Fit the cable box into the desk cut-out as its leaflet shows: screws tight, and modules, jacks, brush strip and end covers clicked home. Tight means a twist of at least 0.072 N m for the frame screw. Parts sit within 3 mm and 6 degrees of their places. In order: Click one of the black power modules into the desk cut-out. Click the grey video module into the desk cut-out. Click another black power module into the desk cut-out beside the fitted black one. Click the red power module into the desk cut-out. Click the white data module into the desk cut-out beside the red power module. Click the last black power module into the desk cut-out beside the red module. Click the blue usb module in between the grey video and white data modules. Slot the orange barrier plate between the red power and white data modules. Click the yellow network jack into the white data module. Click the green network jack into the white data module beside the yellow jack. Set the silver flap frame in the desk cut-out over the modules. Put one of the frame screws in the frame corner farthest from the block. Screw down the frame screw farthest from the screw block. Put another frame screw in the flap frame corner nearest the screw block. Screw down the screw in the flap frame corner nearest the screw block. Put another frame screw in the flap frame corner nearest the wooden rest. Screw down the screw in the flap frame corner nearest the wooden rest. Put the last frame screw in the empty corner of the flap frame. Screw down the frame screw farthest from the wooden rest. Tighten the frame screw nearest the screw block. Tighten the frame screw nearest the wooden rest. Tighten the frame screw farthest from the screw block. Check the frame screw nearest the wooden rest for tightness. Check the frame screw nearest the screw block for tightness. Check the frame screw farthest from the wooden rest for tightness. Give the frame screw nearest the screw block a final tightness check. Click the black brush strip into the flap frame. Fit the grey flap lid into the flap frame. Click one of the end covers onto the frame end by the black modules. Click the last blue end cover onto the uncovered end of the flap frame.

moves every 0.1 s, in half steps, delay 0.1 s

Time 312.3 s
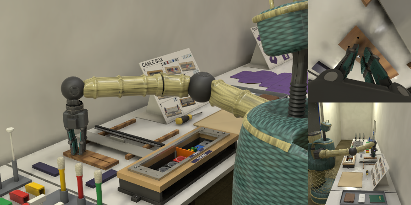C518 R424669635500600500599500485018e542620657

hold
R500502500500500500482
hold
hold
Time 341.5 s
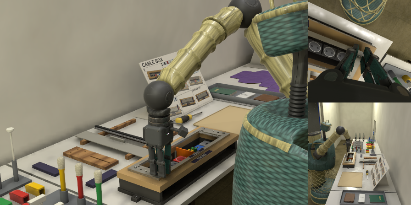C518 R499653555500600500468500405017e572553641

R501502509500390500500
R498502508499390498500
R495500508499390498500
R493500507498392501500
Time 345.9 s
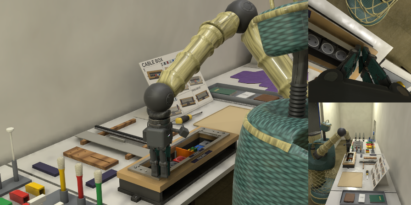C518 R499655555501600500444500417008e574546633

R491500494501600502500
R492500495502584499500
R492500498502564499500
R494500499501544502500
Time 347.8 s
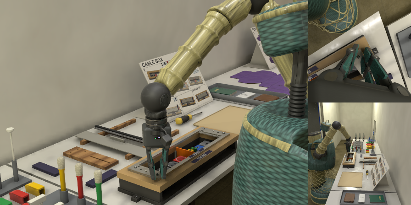C518 R497653553500600500401500489019e579533616

R493466504500446500500
R488482507500422500500
R486496511500404500500
R486502511499396498500
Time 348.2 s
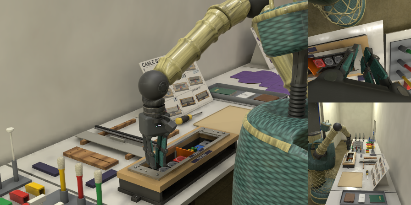C518 R495645555500600500418500443019e576542630

R488502510499394498500
R486500511498394501500
R485500510498394501500
R485502510500392500500
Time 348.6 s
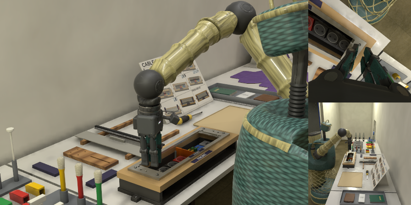C518 R492645557500600500485500401019e569559645

R486502509500394500500
R486500509500394500500
R486500511500394500500
R485502510499394498500
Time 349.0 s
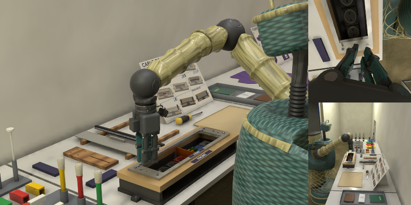C518 R488645559500600500562500421019e563575654

R486502509499396498500
R488500507500398500500
R488500510498400501500
R488500510500398500500e478564518
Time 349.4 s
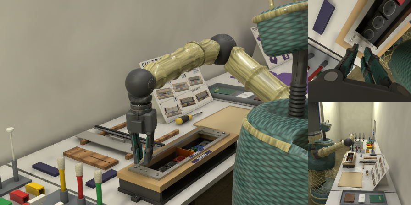C518 R486645561500600500598500479019e558585657

R488500510500398500500
R486502509500398500500
R486502509500398500500
R486500509500398500500
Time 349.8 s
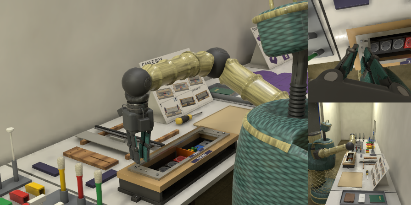C518 R483645564500600500579500562019e553601661

R485500510500398500500
R486500509500400500500e482546502
R488500510500402500500e482550502
R489500509500408500500e493518500
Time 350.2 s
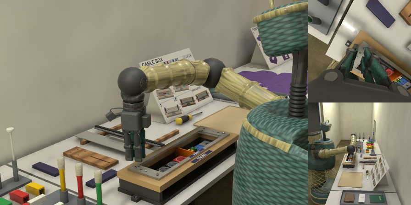C518 R479645566500600500513500599019e549612662

R490502506500420500500e504486500
R493504504500436500500e504488500
R493514504500454500500e499510503
R496522505500472500500e495524503
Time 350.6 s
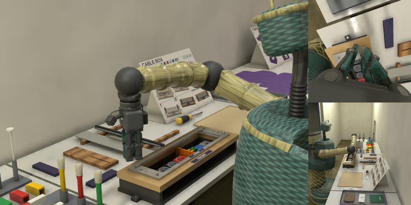C518 R478646567500600500462500593019e550610662

R498522501500488500500
R499516498500496500500
R502508499
hold
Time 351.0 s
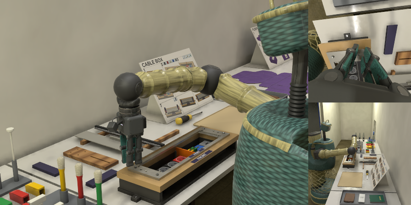C518 R477650568500600500450500587019e549614662

hold
hold
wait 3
R497506499
R497514499
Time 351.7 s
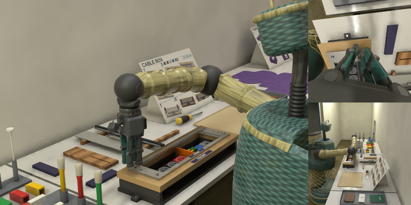C518 R477651568500600500450500587019e549614662

R499516498
R500512500
R500510500
R500508500
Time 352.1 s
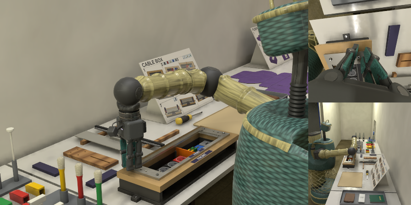C518 R477654568500600500450500587019e549616662

R500506500
hold
R500502500
R500502500500500500482
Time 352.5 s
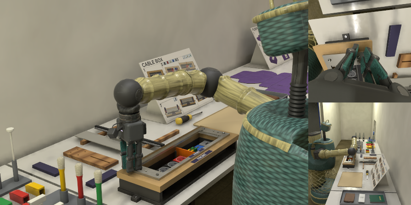C518 R477655568500600500450500587019e549616663

R500502500500502500500
R500500500500510500500
R499500503500546500500
R499500506500584500500
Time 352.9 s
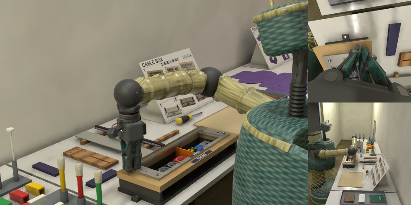C518 R477655568500600500458500591008e549616663

R500500507500600500500e514472503
R503500508503602501500
R504500507502602499500
R506500506500604500500
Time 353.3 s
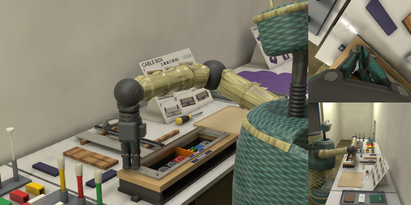C518 R477655571500600500540500592007e553607663

R507500503500602500500e515464498
R508500502502602499500
R509500499502604499500
R508502497502602499500
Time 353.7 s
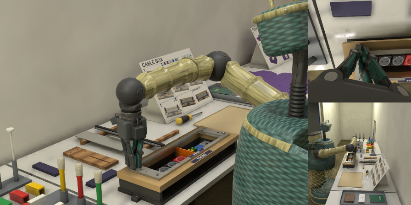C518 R478655572500600500589500545007e556601663

R508502495500602500500e514458491
R507502493500604500500e514458489
R506502491500602500500e514452484
R505502490500604500500e514448481
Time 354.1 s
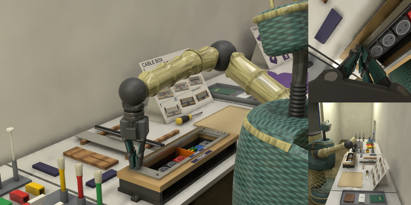C518 R480655573500600500595500469007e560591662

R502502489500604500500e512448478
R501502487500602500500e509446473
R500502488500604500500e509442469
R497502488502606499500e508440464
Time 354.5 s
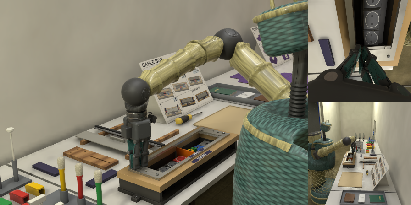C518 R482655571500600500546500411007e564579657

R495502489502608499500e508440457
R493502488500608500500e509438454
R493502488501608502500e507436448
R489502490503608501500
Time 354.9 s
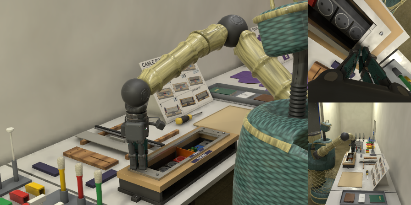C518 R482655568500600500457500410007e567562646

R489502493502610499500
R488502496502608499500
R488502496503604501500
R490502499503588501500
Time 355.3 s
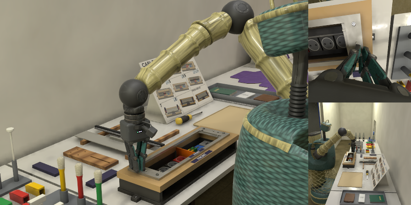C518 R480655567500600500405500469008e569549632

R491502501500568500500
R494502502500546500500
R496502500503528501500
R497502499503514501500
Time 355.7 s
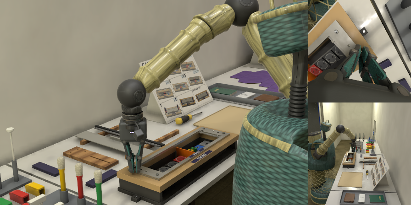C518 R479655567500600499400500505008e569544626

hold
hold
R496500500500520500500
R496500500500538500500
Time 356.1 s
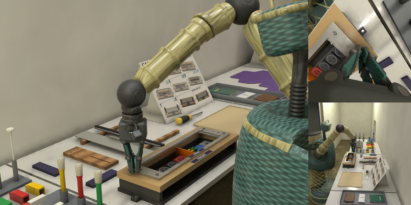C518 R479655567501600500401501515008e570542622

R496500500501534502500
R497500499501524502500
R497500499500514500500
hold
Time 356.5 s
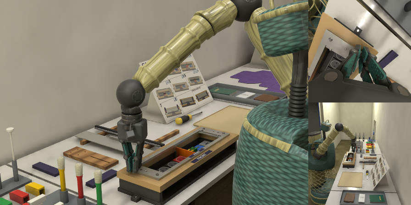C518 R478655567500600500406500533007e570539618

hold
R500500500500500500511
hold
hold
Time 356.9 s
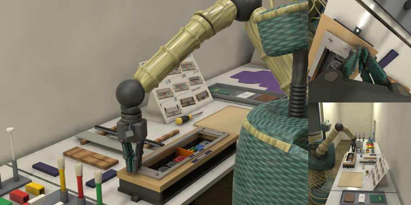C518 R478655567501600500406501534018e570539618

R500500500
hold
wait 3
R501478502500496500500
R504458507500488500500
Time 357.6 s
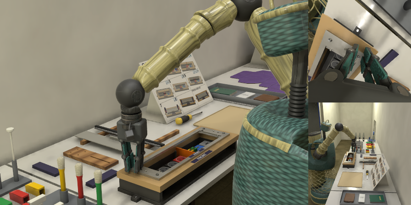C518 R478654567501600500406501534019e570539618

R514456519499468503500
R523466533498444501500
R534480547499422498500
R541494554500406500500
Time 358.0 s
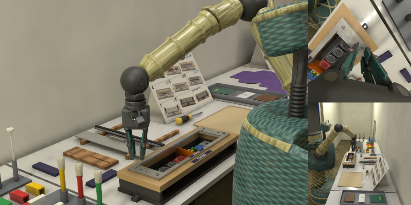C518 R483645574500600500400500494019e579542632

R545500559500398500500
R545502559499396498500
R543502560499396498500
R545500559500396500500
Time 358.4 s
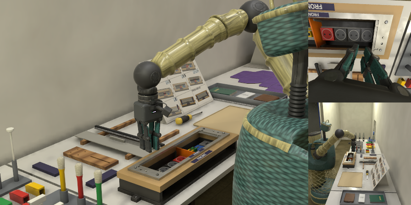C518 R492645586500600500427500431019e586553650

R543500558500398500500
R543500558500400500500
R542500556499402498500
R542500556499402498500
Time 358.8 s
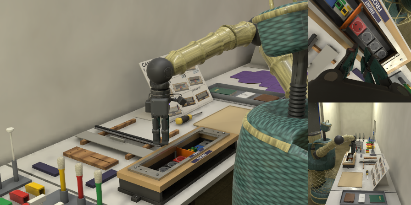C518 R502645599499600500496500400019e597569667

R540502555500402500500e549568552
R540500555500404500500e550566546
R541500554502406499500e549562540
R540500553502406499500
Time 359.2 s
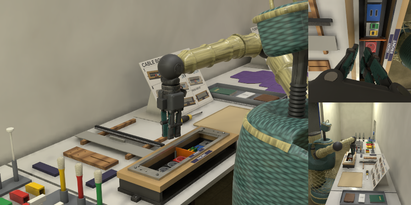C518 R512645614499600500571500430019e612587681

R539500554499406498500
R538500552499408498500
R539500551500408500500e552552522
R539500551500410500500e551554520
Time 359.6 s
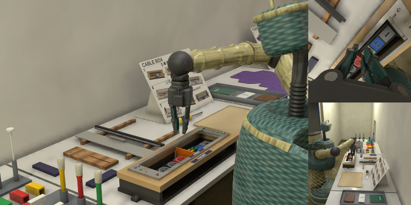C518 R519645624500600500599500485019e621596686

R538500552500410500500e547548515
R536500550500410500500e548544512
R536500550502410499500e550542511
R538500552502410499500e548540508
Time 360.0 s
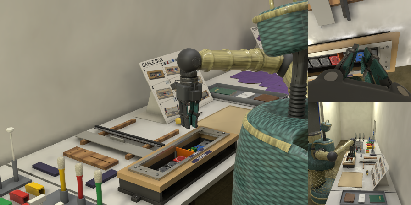C518 R529645638499600500581501559019e635609691

R538500552500410500500e548540505
R535502549500416500500e549522500
R531502542502426499500e551496494
R525504532502440499500e539498494
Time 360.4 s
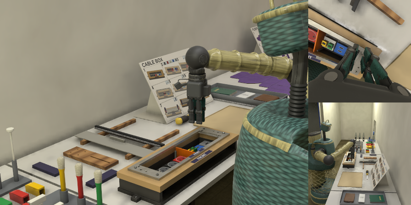C518 R536646648499600500537501593019e644615691

R518512522500456500500
R511522514499472498500
R505522508
R501516502502496499500
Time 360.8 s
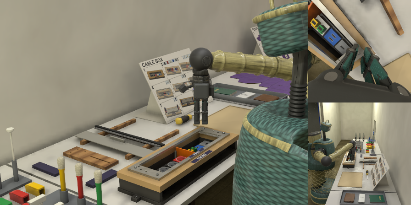C518 R540650652500600499508501600019e651617691

hold
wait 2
R499500498
hold
hold
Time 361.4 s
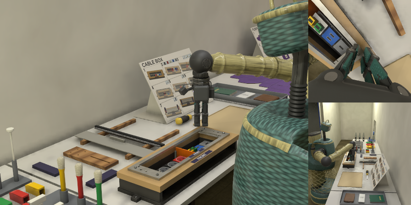C518 R540651652500600500507500600019e651618691

hold
R499506498
R499512498
R499514498
R499512498
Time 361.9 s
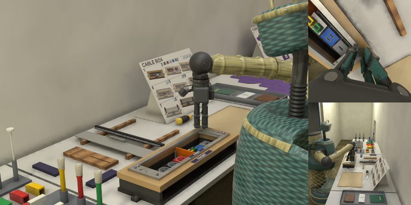C518 R540652652500600500507500600019e651618691

R499510498
R500508500
hold
R499504498
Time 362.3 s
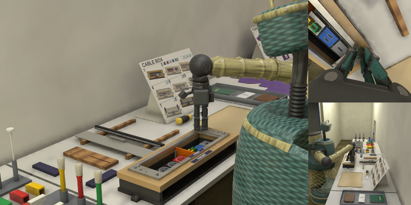C518 R540654652500600500507500600019e651619691

hold
R500502500500500500482
R500502500500502500500
R500502500500510500500
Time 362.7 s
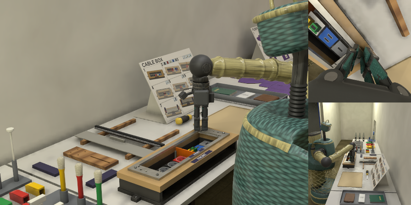C518 R540655652500600500508500600008e651619691

R501500502500546500500
R500500504500584500500e508490497
R503500505500600500500
R505500504500604500500
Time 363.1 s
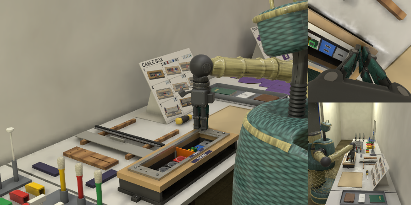C518 R540655654500600500557500582007e653617691

R507500503502604499500e513484494
R507500500502602499500
R506500498500602500500
R508500497500604500500e513486494
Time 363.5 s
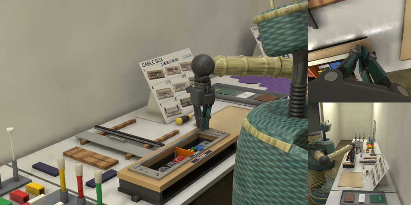C518 R542655655500600500598500518007e656613689

R507500496500604500500
R507500493500604500500
R506500491500606500500e509480492
R504500491500604500500e506484494
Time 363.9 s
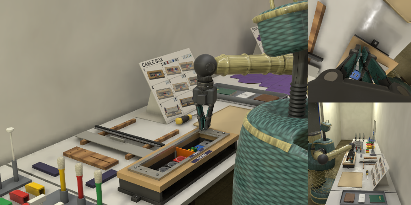C518 R544655654500600500582500443007e659609688

R502500489500602500500e503480493
R500500488500600500500e503478493
R498500489500600500500e500478493
R497500488500600500500e498480494
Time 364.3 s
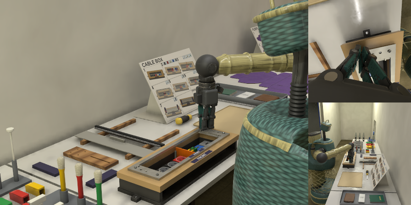C518 R545655653500600501529501404007e660606686

R495500489500600500500
R494500490500600500500
R492500491500600500500
R490500492500600500500e491476494
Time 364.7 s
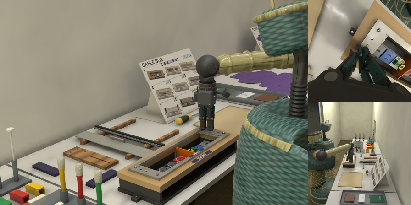C518 R545655651499600500455500411007e661600685

R489500493499602498500e490478495
R487500494499604498500e487470491
R488500496502604499500e487470491
R487500499502604499500e487472491
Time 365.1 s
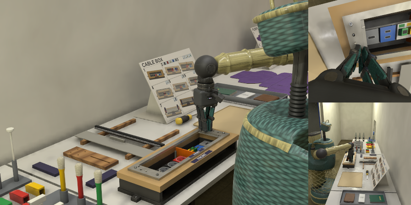C518 R543655649500600500403500477007e659593682

R488500500500604500500e488470489
R488500500500596500500e491472489
R491502501500580500500e492476491
R492502503500560500500e496482493
